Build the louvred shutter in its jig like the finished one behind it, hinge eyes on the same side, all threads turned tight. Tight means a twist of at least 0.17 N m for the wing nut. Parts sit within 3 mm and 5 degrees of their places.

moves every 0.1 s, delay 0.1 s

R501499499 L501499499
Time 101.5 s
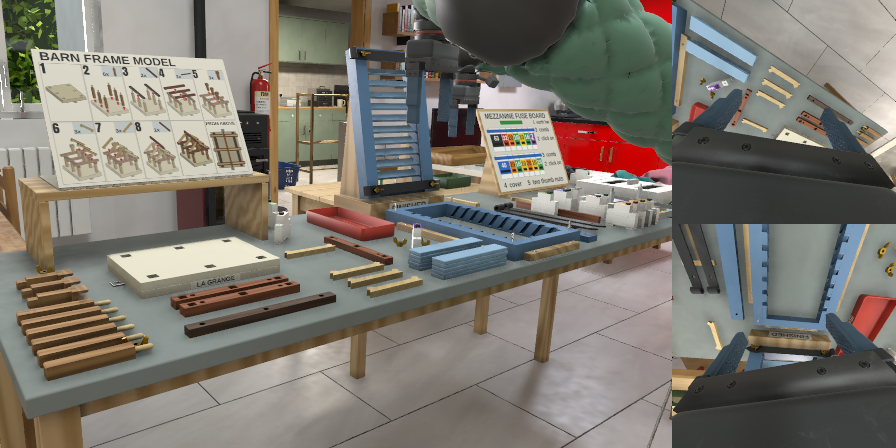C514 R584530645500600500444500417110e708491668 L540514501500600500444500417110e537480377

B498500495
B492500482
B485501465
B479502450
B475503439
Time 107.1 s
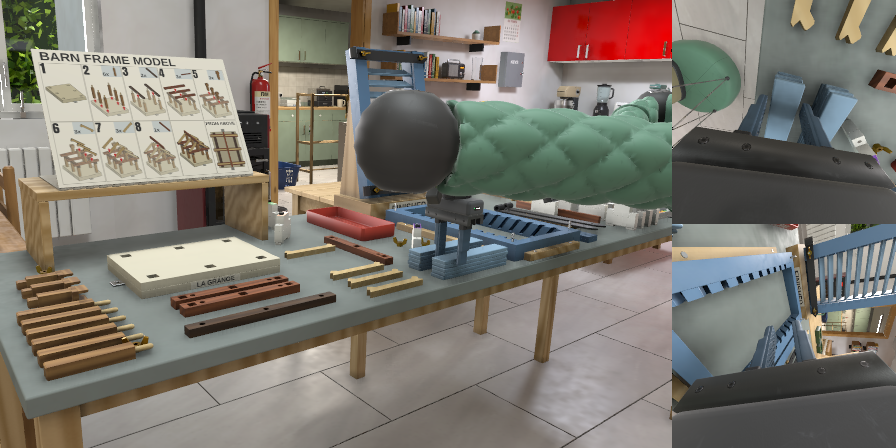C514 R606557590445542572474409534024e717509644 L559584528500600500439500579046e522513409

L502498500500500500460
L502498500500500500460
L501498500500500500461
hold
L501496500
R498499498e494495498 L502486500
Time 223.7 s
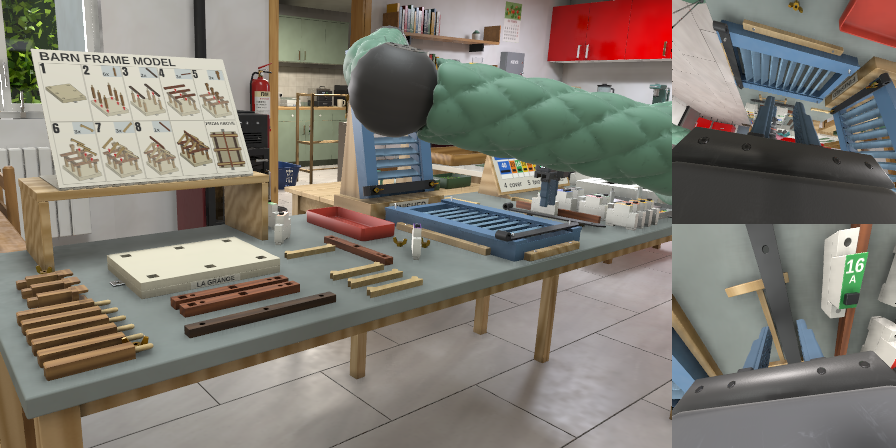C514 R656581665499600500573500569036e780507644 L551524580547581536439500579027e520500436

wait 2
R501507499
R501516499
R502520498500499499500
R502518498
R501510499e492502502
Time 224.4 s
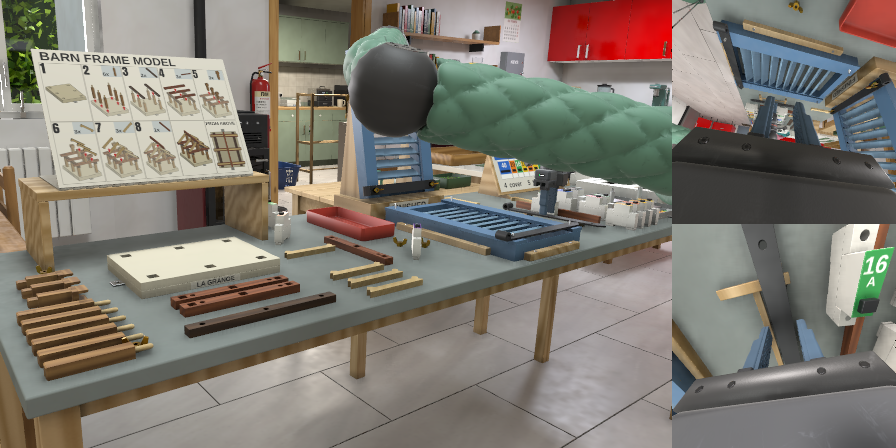C514 R656587664500600500572500569036e780509645 L551524580547581536439500579027e520500435

R501504499500500500464e492501502
hold
hold
hold
hold
hold
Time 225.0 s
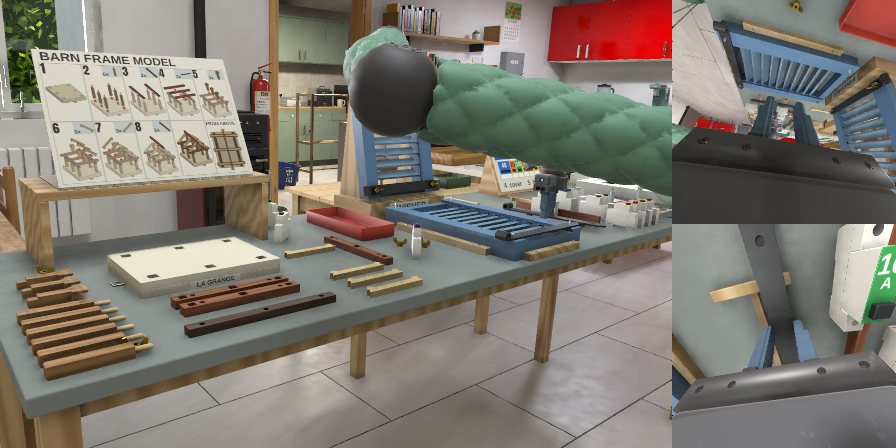C514 R656590664500600500572500569028e779510645 L551524580547581536439500579027e520500435

R501496500
R501487500
R500475500
R497461498500499500500
R492453496500496500500
R476462492501488500500e473486504
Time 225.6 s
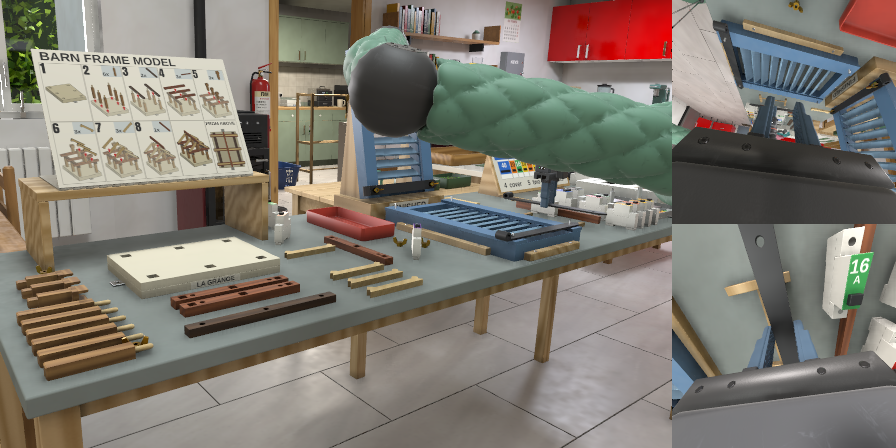C514 R654576664500600500570500571028e779505645 L551524580547581536439500579027e520500435

R460478488500480500500e456489507
R450492486500476500500e447495508
R448497486500475500500
R450498485500476500500
R450497484500475501500
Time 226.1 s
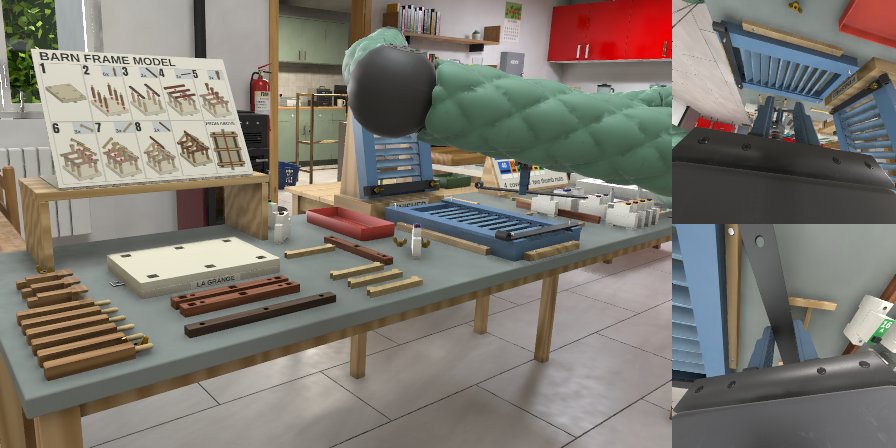C514 R632571658501600500539500592028e761501647 L551524581547581536439500579027e520500436

R450497485500475501500
R450497485500475501500e443504499
R450498485500475500500e442505497
R450498486500475500500e442507495
R450498486500475501500e442509493
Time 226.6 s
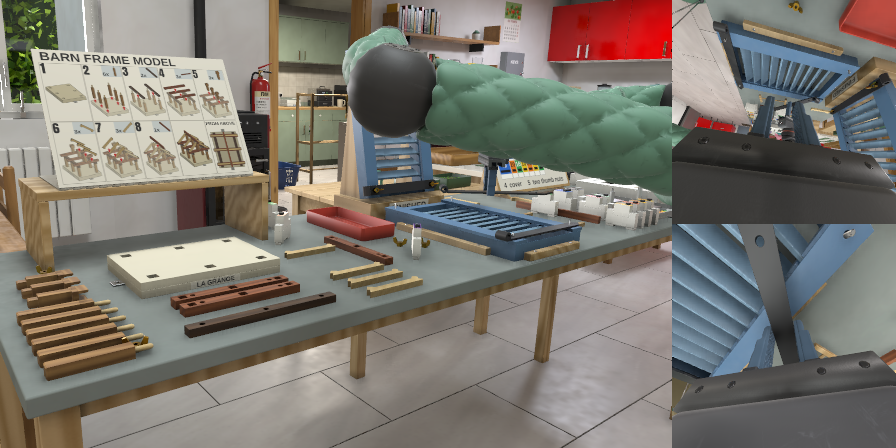C514 R602571648501600500489500599028e729503646 L551524580547581536439500579027e520499435

R450497486500475501500e443508490
R450498486501475501500e442510488
R449498487501476500500e441509484
R450497496500479500500
R451497507500482501500
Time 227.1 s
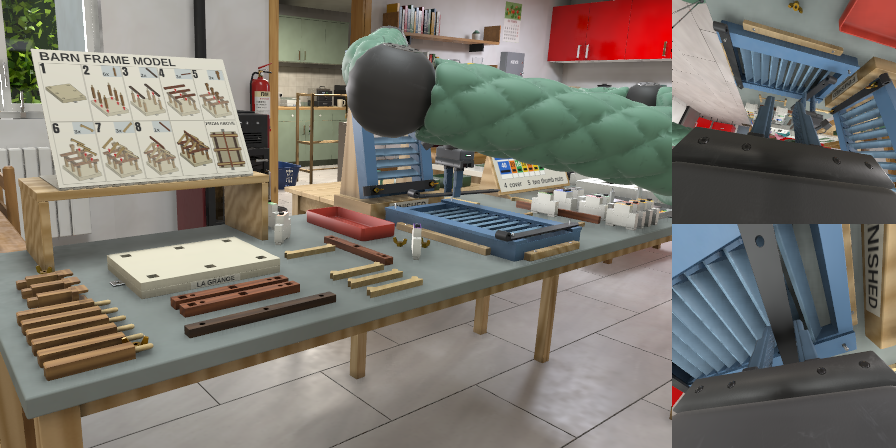C514 R578571642501600500450500587028e707504641 L551524580547581536439500579027e520499435

R459498522500489501500
R470502530
R484508525
R494513513501500501500
R500510505
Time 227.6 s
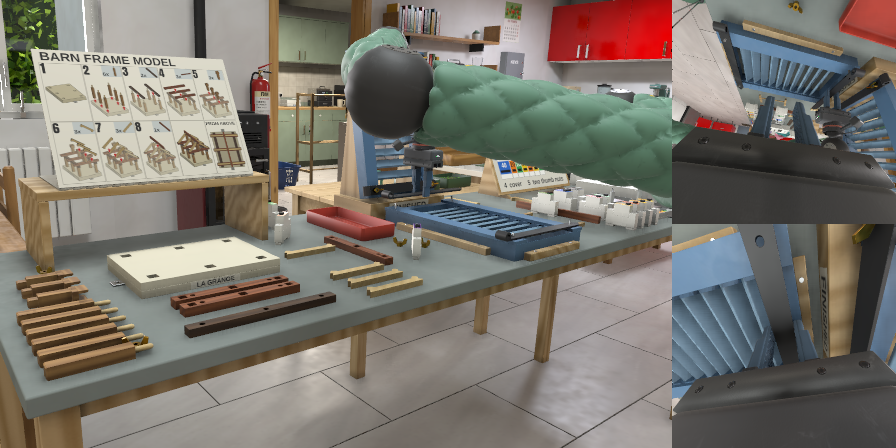C514 R560575652500600500439500579028e686510632 L551524580547581536439500579027e520500436

hold
hold
hold
hold
hold
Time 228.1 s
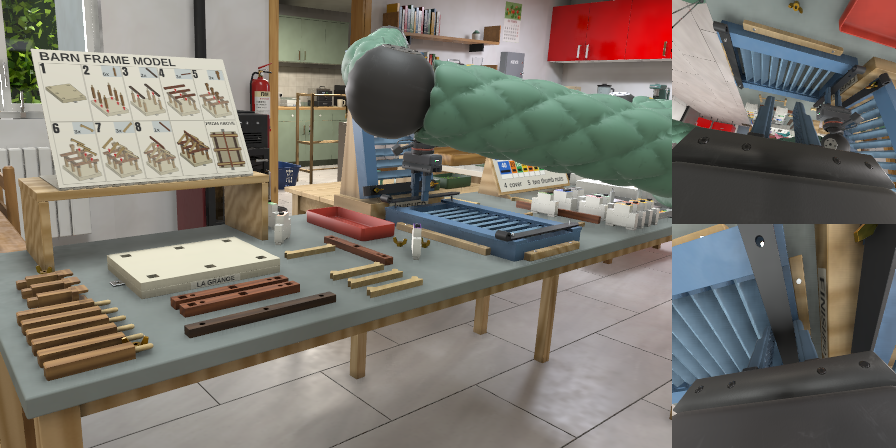C514 R560577652500600500439500579028e686511632 L551524580547581536439500579027e520500435

R502497500
R503497500
hold
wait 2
R501499500
R501502500
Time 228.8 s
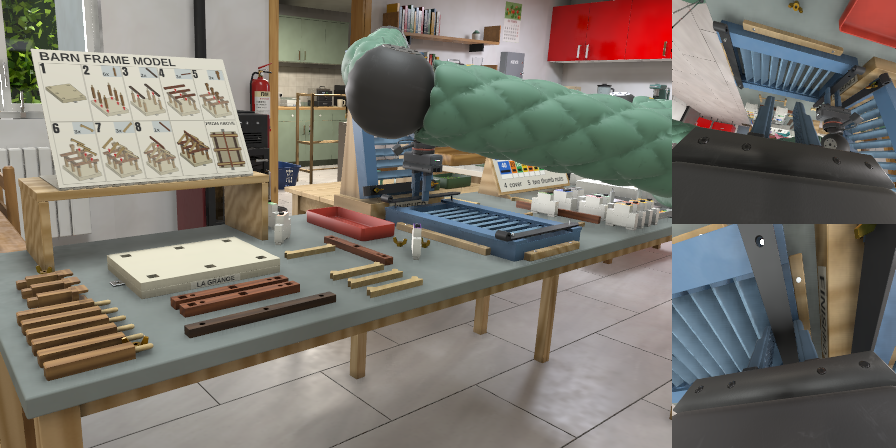C514 R560577653500600500439500579028e686511632 L551524580547581536439500579027e520500436

R501504499500501500500
R501504499
R501504500
R502505500
R502503499
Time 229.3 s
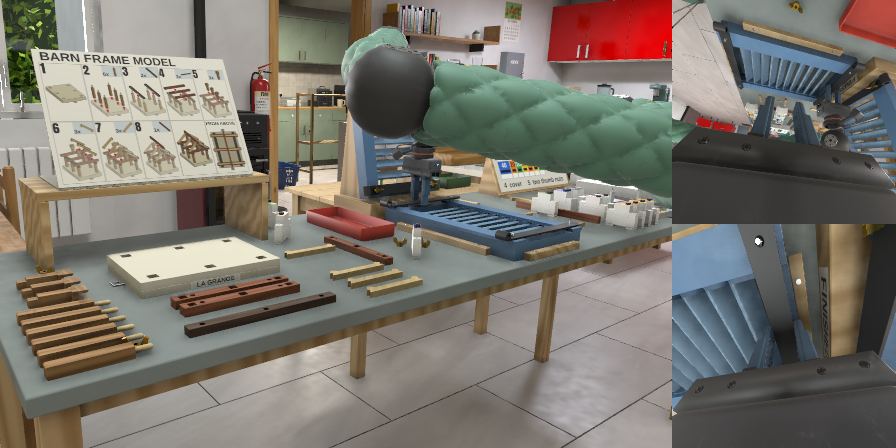C514 R560580653500600500439500580028e686513632 L551524580547581536439500579027e520500436

hold
hold
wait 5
R501499499500500500510 L502501500498497501500
R501497499500500500508 L502505500497493501500
R501487499 L502509501495488502500
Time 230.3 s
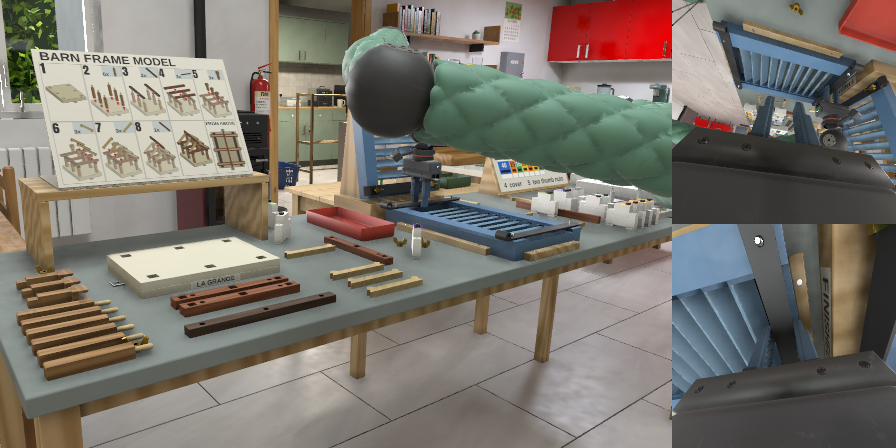C514 R560581652500600500439500580036e686513632 L551525581544582536436501576027e520499435

R502475499 L502513501492484502500e501494507
R505460500500499500500 L503515501491483502500e501492509
R511452501500498500491 L503515501491482502500e501493510
R526458502500494500500 L503516500491481503500e501494510
R542472503500491500500 L502517500491481503500e502493513
